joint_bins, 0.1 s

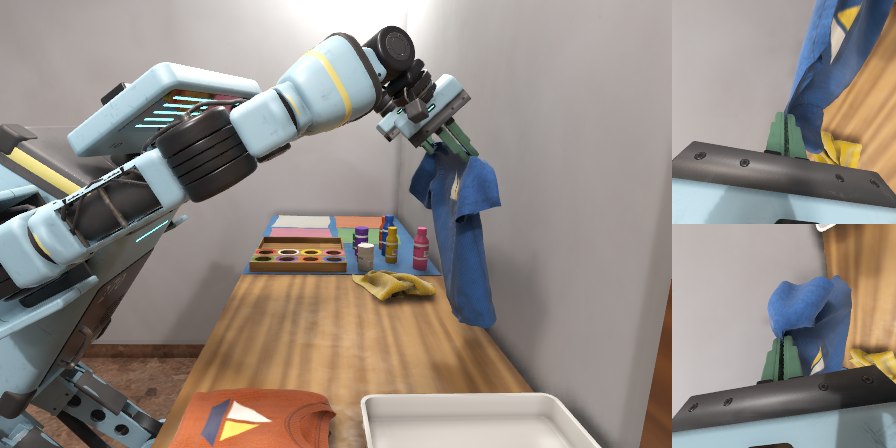R joints 152 15 -86 47 -96 74 -50, 756 -140 411, 71 12 -69, -70 13 -70, 3. L joints 150 13 -84 45 82 -74 -51, 760 130 407, 71 -12 -69, -70 -12 -70, 2. Torso joints 304. Base. Camera 513 -883 455, 4 98 -22, 100 -3 2

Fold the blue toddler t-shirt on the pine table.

126 130 126 133 124 123 133 0 126 131 127 134 124 133 134 0 128 128 128 128
